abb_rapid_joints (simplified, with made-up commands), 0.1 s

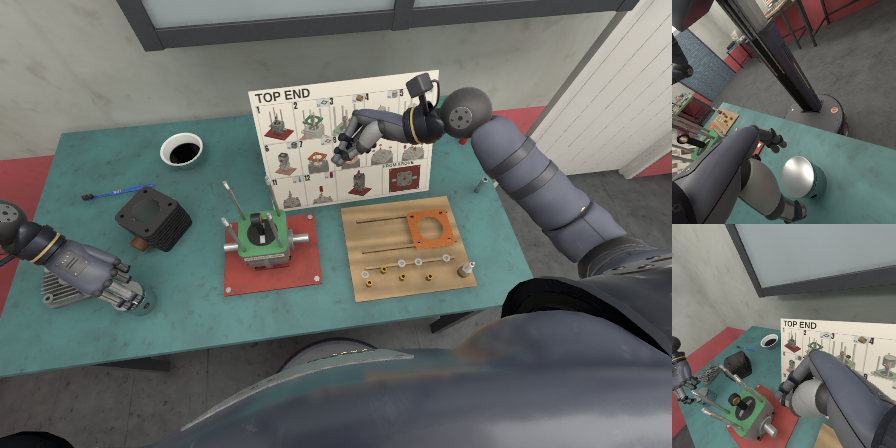R joints 12 42 -18 115 75 -58 37, 466 -121 268, -21 77 -60, 98 19 -10, 0, tips 7 46 123, 18 47 124, 6 43 74, -10 40 66, -22 39 59. L joints 40 59 -62 78 102 -87 -122, 396 366 94, 0 0 -100, 67 74 0, 80, tips 15 1 124, 23 -94 125, 6 -94 125, -10 -40 66, -21 -39 60. Torso joints 769. Base. Head -16 63. Camera 111 -17 732, 43 -12 -89, -27 -96 0
T_ROB_R: MoveAbsJ [12.1,42.2,-17.9,114.9,75.5,-57.5,37.2], v10, fine, tool0;
T_ROB_R: g_MoveTo 0.0;
T_ROB_R: Set_thumb [7.5,45.5,123.3];
T_ROB_R: Set_index [17.6,46.6,124.2];
T_ROB_R: Set_middle [6.1,43.3,73.9];
T_ROB_R: Set_ring [-10.1,39.9,66.3];
T_ROB_R: Set_little [-21.6,38.9,59.0];
T_ROB_L: MoveAbsJ [39.7,58.9,-61.7,78.1,102.3,-87.4,-122.3], v10, fine, tool0;
T_ROB_L: g_MoveTo 79.9;
T_ROB_L: Set_thumb [15.1,0.8,124.3];
T_ROB_L: Set_index [23.4,-94.1,125.2];
T_ROB_L: Set_middle [5.8,-94.1,125.0];
T_ROB_L: Set_ring [-9.6,-40.0,66.2];
T_ROB_L: Set_little [-21.5,-39.4,59.6];
Set_torso [769.4];
Set_base [0.0,0.0,0.0];
Set_head [-15.9,63.1];

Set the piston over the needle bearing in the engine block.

T_ROB_R: MoveAbsJ [15.4,45.3,-16.9,114.9,80.0,-57.8,20.5], v200, fine, tool0;
T_ROB_R: Set_thumb [15.1,43.0,124.7];
T_ROB_R: Set_index [16.9,50.1,125.6];
T_ROB_R: Set_middle [6.1,43.3,74.0];
T_ROB_R: Set_ring [-10.1,39.9,66.4];
T_ROB_R: Set_little [-21.5,39.0,58.6];
T_ROB_L: MoveAbsJ [39.7,58.9,-61.7,78.2,102.3,-87.3,-122.1], v10, fine, tool0;
T_ROB_L: g_MoveTo 79.4;
T_ROB_L: Set_thumb [15.0,0.4,124.1];
T_ROB_L: Set_middle [5.9,-94.4,125.0];
T_ROB_L: Set_ring [-9.7,-40.1,66.2];
T_ROB_L: Set_little [-21.2,-39.5,59.8];
Set_head [-16.0,63.1];
